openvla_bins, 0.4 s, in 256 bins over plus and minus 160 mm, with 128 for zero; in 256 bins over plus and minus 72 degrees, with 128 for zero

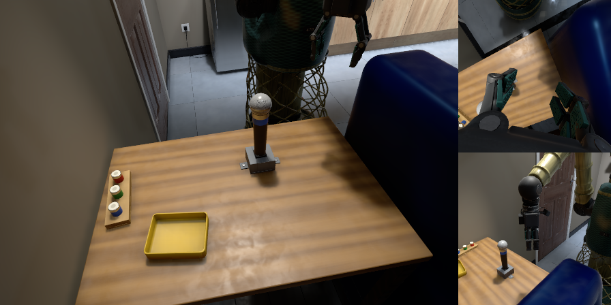R 241 -222 594, 7 72 69, 83 34 -44, 74. Camera 546, -7 -73 -68

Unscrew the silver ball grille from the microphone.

67 151 114 130 149 148 168
